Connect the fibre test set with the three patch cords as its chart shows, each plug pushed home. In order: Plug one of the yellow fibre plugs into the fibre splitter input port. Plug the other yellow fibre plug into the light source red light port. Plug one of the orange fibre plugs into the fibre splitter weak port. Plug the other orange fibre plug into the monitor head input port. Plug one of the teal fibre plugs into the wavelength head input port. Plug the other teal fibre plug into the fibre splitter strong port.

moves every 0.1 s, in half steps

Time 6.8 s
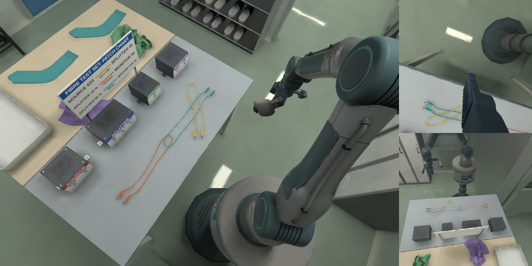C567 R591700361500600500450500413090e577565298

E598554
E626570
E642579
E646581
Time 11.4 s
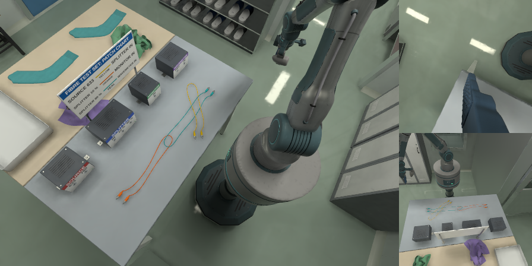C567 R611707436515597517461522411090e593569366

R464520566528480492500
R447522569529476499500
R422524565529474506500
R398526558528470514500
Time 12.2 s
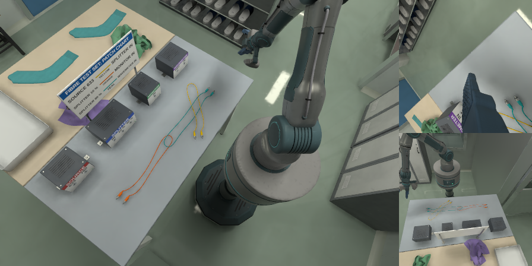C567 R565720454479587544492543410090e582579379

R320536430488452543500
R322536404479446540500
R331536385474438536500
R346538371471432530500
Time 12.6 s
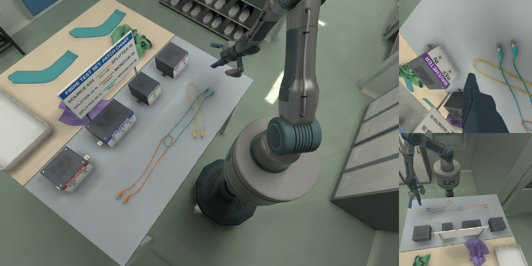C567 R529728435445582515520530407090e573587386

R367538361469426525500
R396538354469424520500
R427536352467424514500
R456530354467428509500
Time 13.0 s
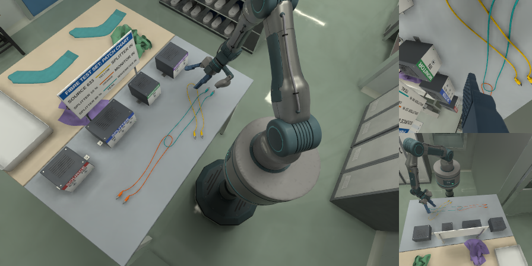C567 R508737405442573465564514424090e559600393

R482526361466432502500
R504524373466436498500
R522520389469442496500
R533516409473448491500
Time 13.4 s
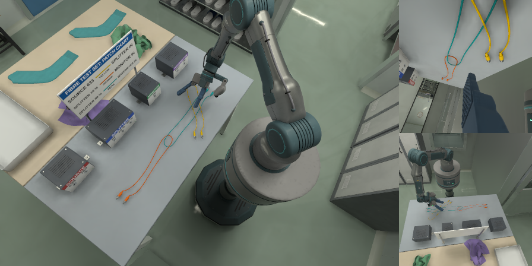C567 R510742380468562429591499458090e547612395

R538510426476454488500
R539508440479458488500
R538506454483466490500
R533502467486472490500
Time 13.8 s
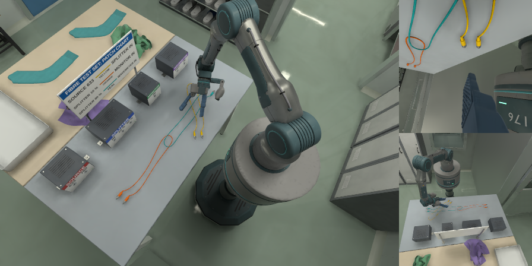C567 R517744369494552415598486485090e538621394

R524500477491480492500
R517500486494486495500
R508500491
R503498495499498498500
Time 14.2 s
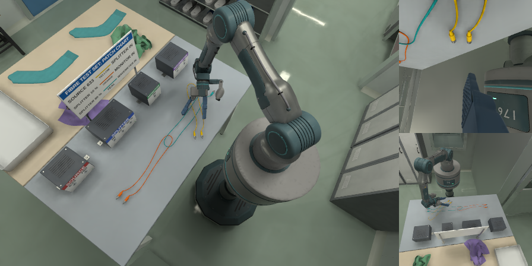C567 R520745367503549413598483494090e535624394

hold
R501498498500500500500
R501498498
R501502498500500500460
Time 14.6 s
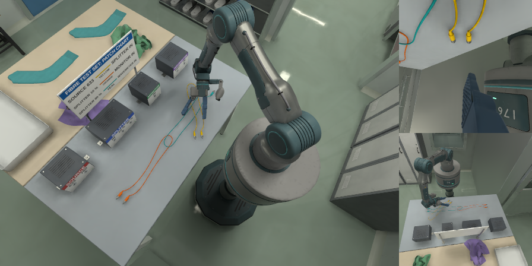C567 R520745367504549413598483494090e535624394

R502514493500500500460
R507532490500500500460
R510552485
R512558484500500500460
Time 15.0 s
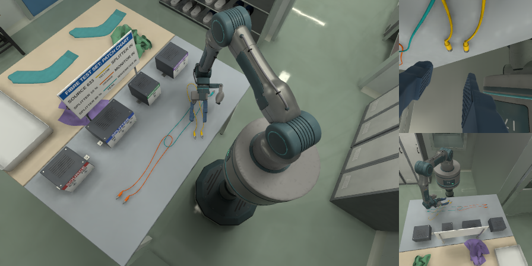C567 R522753365504549413598482495050e535630395

R509548487502500501467
R506528492502500501500
hold
hold
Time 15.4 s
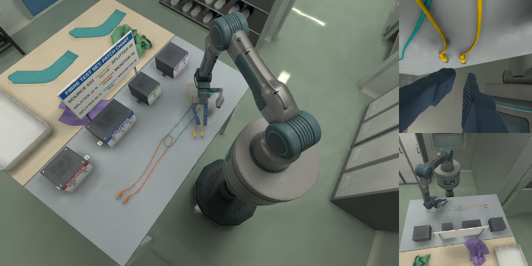C567 R523759364504549413598483495017e534636396

R501498498
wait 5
R501496496
hold
R501496496
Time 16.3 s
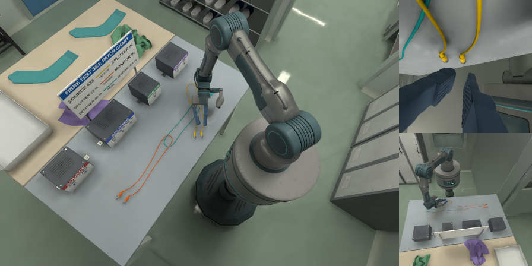C567 R523759364504549413598483494017e534636396

hold
hold
R499500490500496500500
R499506482500490500500
R498510469500484500500
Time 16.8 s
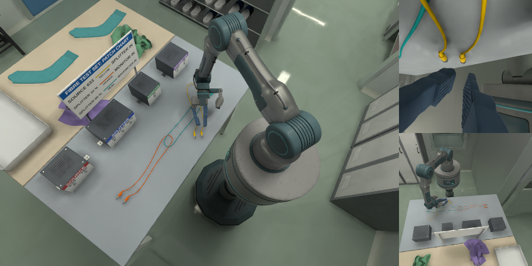C567 R523759362506549413599483498017e532636395

R499514461500478500500
R499516464500480498500
R500520472500484500500
R504524483
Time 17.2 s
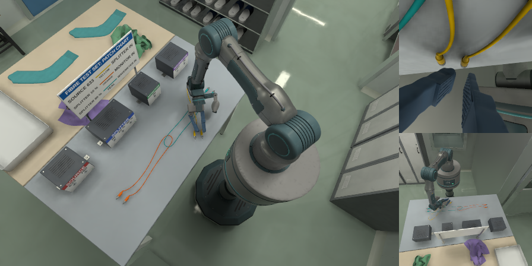C567 R522763355519549415598482511017e525640391

R505526491
R504524498
R504520498
R504510498
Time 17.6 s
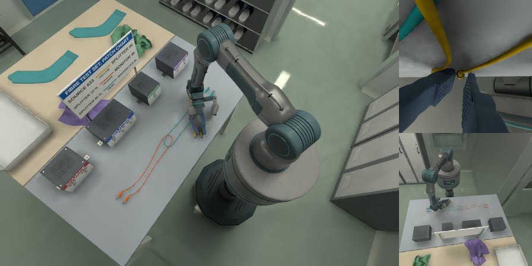C567 R523768355519548415598483512017e524645391

hold
R502504498502500498500
hold
hold
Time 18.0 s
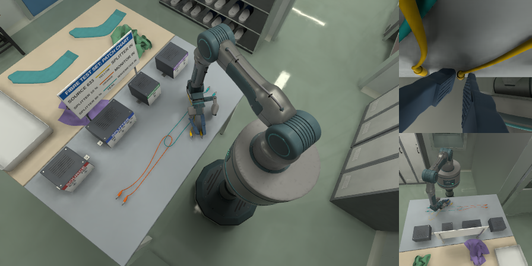C567 R523768355519549415598484512017e524645391

hold
hold
hold
R502504498502500498490
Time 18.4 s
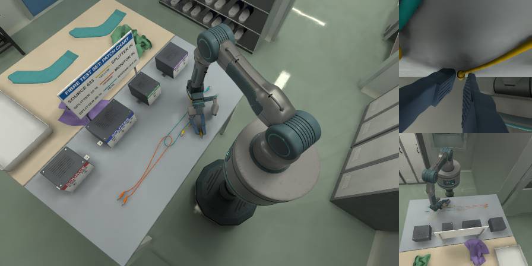C567 R523768355519549415598484512017e524645391

hold
hold
hold
hold
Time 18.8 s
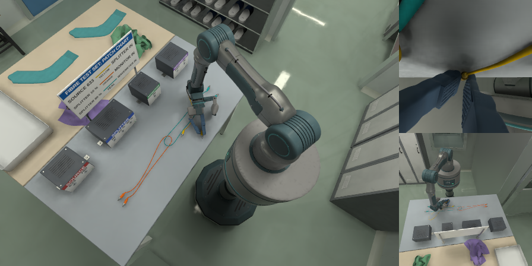C567 R523768355519549415598483512009e524645391

hold
R504504498502500500497
R504504498502500500497
R504504498502500500497
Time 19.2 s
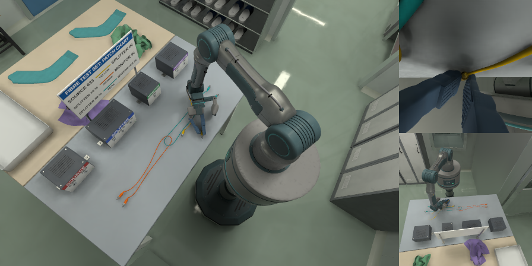C567 R523768355519549415598483512009e524645391

hold
hold
hold
hold
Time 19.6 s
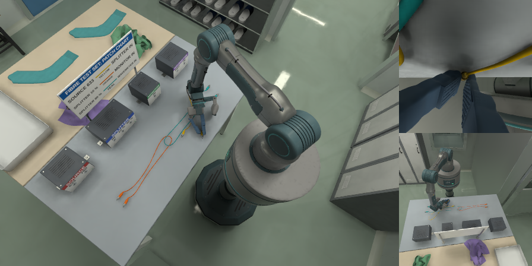C567 R523768355519549415598483512009e524645391

hold
hold
hold
hold
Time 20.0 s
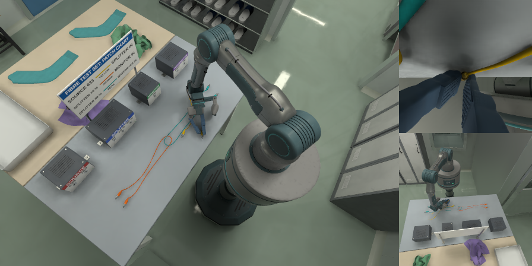C567 R523768355519549415598483512009e524645391

R504500498502500500508
R504496498
R503494494
R501494492
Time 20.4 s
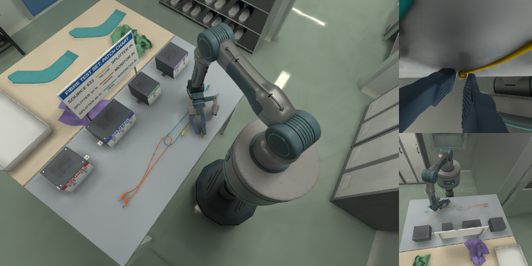C567 R523768355519549415598483512017e524644391

R501496492
R501498494
R502502496
R502506498
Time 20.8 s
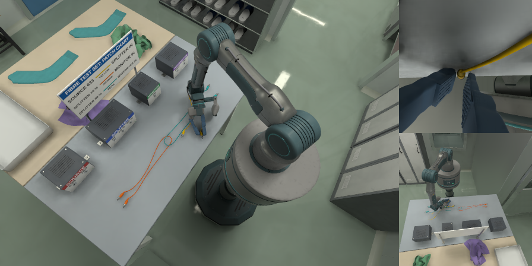C567 R523768354519549415598483512017e524644391

R502506498
hold
hold
hold
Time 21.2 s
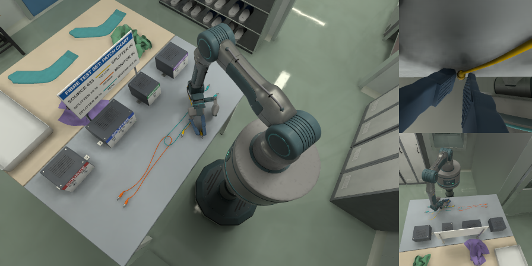C567 R523768354519549415598484512016e524644391

hold
R502504498502500498490
hold
R502504498
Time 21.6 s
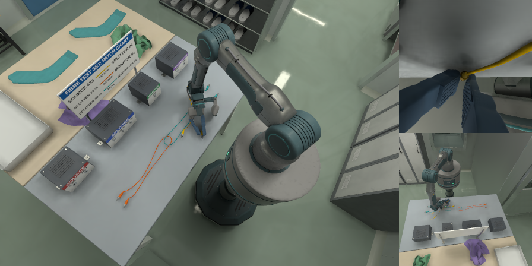C567 R523768354519549415598483512010e524644391

hold
hold
hold
hold
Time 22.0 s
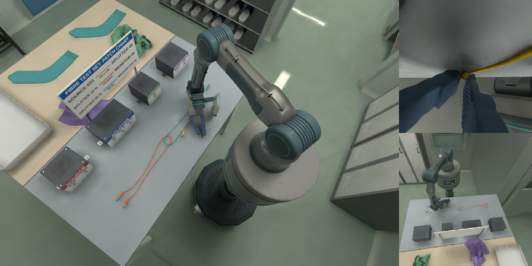C567 R523768354519549415598483512010e524644391

hold
hold
hold
hold
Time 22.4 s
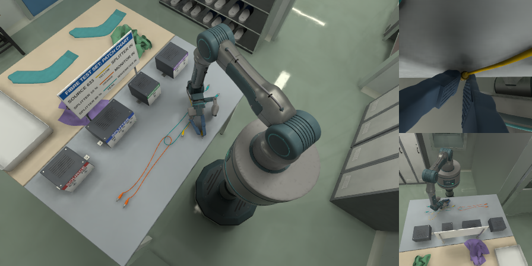C567 R523768354519549415598483512010e524644391

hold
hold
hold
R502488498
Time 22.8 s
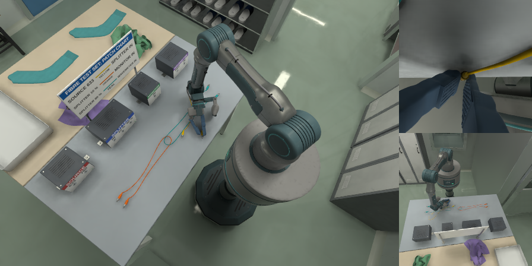C567 R523768354519549415598483512010e524644391

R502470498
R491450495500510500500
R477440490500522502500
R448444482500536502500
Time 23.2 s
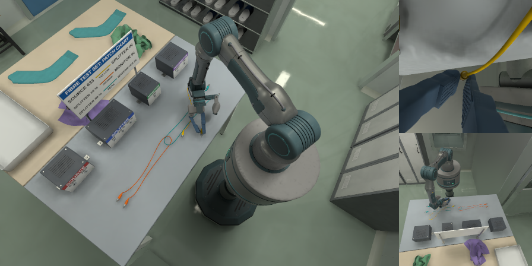C567 R521760353513550414598483505011e526635391

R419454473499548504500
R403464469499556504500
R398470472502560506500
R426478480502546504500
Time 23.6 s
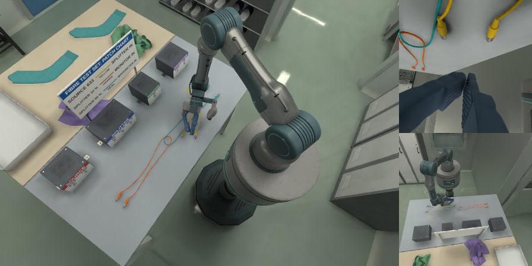C567 R502752348479550416594486468002e526626388

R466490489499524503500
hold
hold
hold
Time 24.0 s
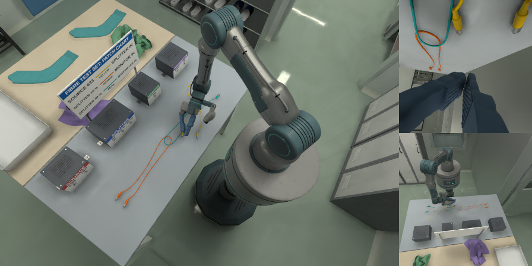C567 R498751347470550418590487459002e526625388

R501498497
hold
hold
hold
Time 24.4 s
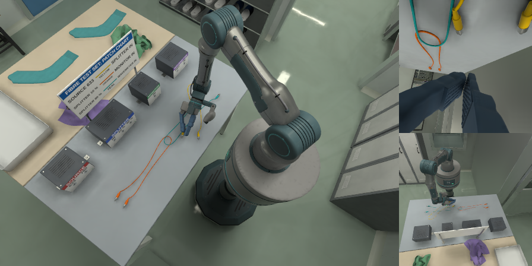C567 R498751347470550418590487459002e526625388

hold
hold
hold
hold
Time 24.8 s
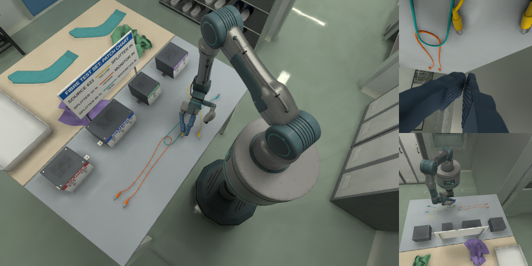C567 R498751347470549418590487459002e526625388

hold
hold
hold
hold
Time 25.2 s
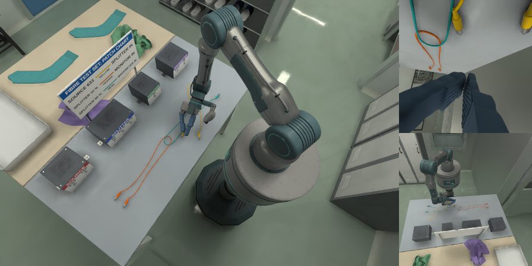C567 R498751347470549418590487459002e526625388

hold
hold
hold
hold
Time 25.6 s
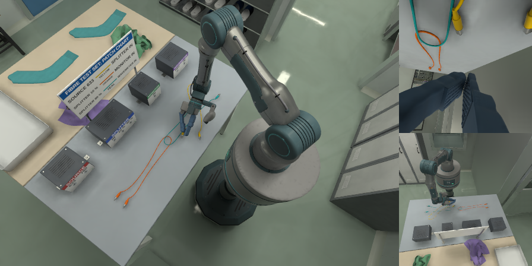C567 R498751347470549418590487459002e526625388

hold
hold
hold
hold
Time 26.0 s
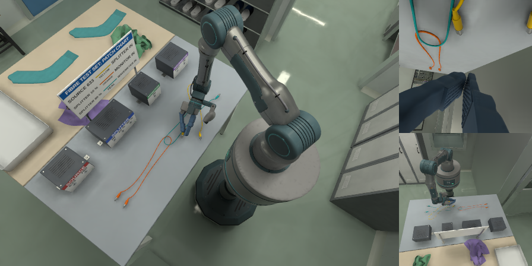C567 R498751347470549418590487459002e526625388

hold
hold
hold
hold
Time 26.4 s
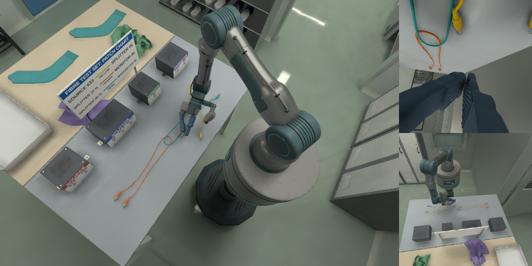C567 R498751347470549418590487459002e526625388

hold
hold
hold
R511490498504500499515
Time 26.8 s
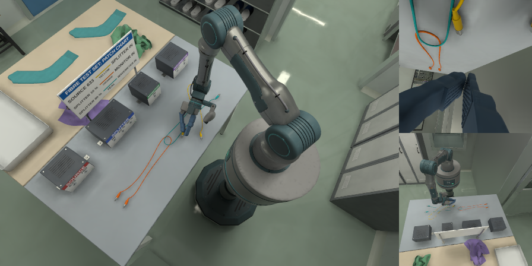C567 R498751347470549418590487459002e526625388

R522478500512498499500
R541460504523496499500
R557446506534496497500
R565438508540496497500
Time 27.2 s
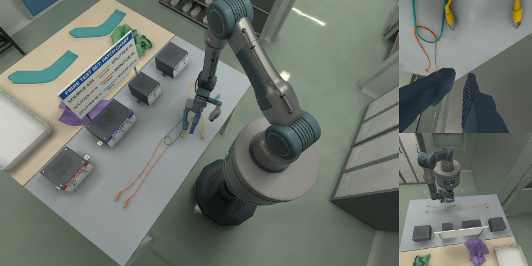C567 R505744348472562427591492458017e531610385

R564440508539496496500
R547454505528498497500
R530470503517498498500
R513486500
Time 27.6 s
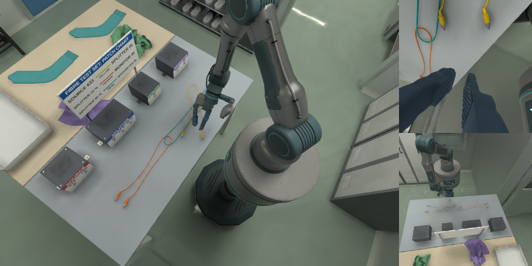C567 R516734350473576441591500458017e540591377

hold
hold
hold
hold
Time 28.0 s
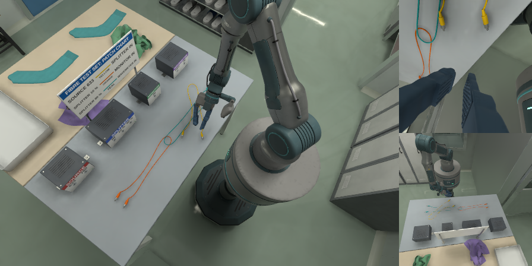C567 R516734350474577441591500459017e541590377

hold
hold
hold
hold
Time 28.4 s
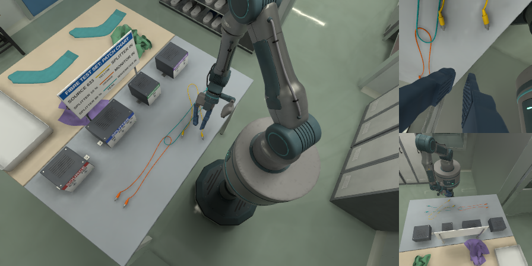C567 R516734350474577441591500459017e540590377

hold
hold
hold
hold
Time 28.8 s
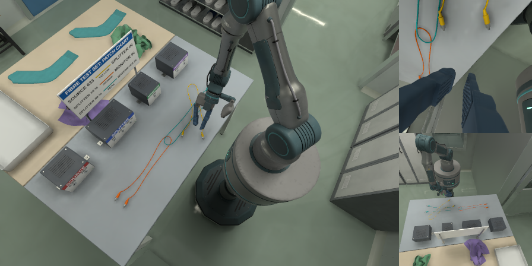C567 R516734350474577441591500459017e540590377

hold
hold
hold
hold
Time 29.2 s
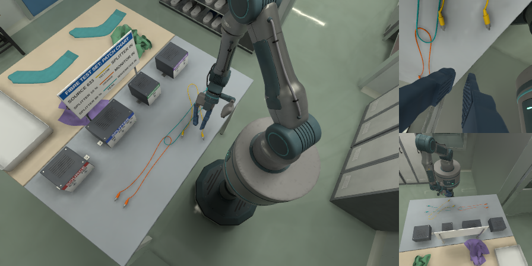C567 R516734350474577441591500459017e540590377

hold
hold
hold
hold
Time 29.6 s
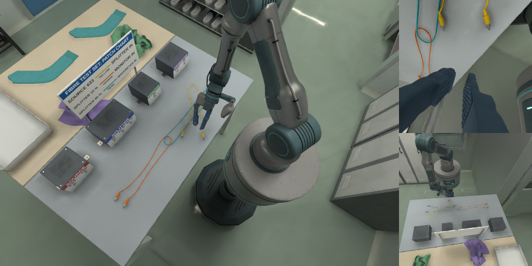C567 R516734350474577441591500459017e540590377

hold
hold
hold
hold
